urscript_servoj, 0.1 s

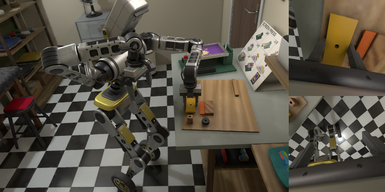R joints -15 134 43 113 137 -90 46, 331 -230 310, 0 0 -100, 0 -100 0, 110. L joints 78 30 -87 105 -101 90 8, 406 80 34, 0 1 -100, 92 39 0, 50. Torso joints 346. Base. Camera 841 -836 836, -52 63 -58, 82 55 -13
servoj([-0.2584, 2.3435, 0.7423, 1.9721, 2.3893, -1.5643, 0.7966]) # right
rq_move(0) # right
servoj([1.3675, 0.5156, -1.5173, 1.8341, -1.7549, 1.5781, 0.1466]) # left
rq_move(140) # left
set_torso([0.346])
set_base([0.000, 0.000, 0.0000])

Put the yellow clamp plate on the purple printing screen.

servoj([-0.2581, 2.3411, 0.7408, 1.9767, 2.3872, -1.5615, 0.7982]) # right
servoj([1.3974, 0.5172, -1.5176, 1.8425, -1.7273, 1.5865, 0.1533]) # left
rq_move(163) # left
set_torso([0.347])
